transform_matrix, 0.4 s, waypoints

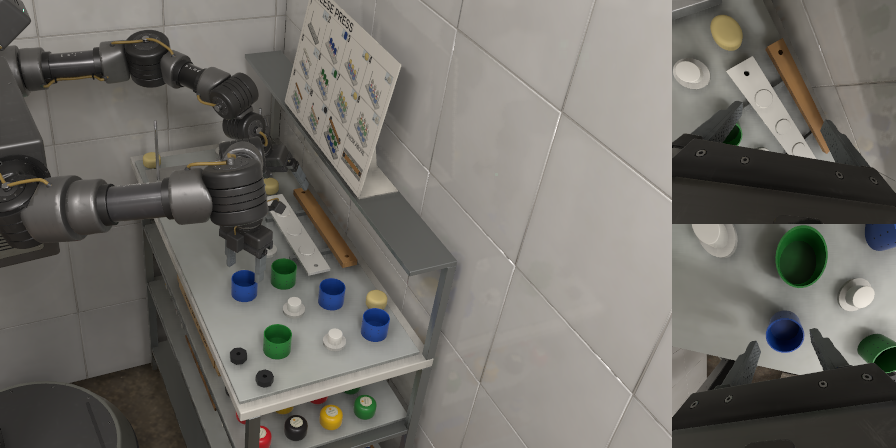R 494 -258 82, 0 0 -100, 43 -90 0, 70. L 674 -62 131, 49 -1 -87, 59 -73 35, 110. Base. Camera -50 -1458 1219, 43 67 -60, 88 -47 9
right matrix: 0.902 0.432 0.002 0.494 0.432 -0.902 -0.002 -0.258 0.001 0.002 -1.000 0.082; gripper: 0.070
left matrix: 0.638 0.592 0.492 0.674 0.686 -0.728 -0.013 -0.062 0.350 0.346 -0.871 0.131; gripper: 0.110
base: 0.000 0.000 0.000

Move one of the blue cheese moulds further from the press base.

right matrix: 0.902 0.432 0.002 0.494 0.432 -0.902 -0.002 -0.259 0.001 0.003 -1.000 0.048
left matrix: 0.638 0.592 0.492 0.675 0.686 -0.728 -0.013 -0.062 0.350 0.346 -0.871 0.131
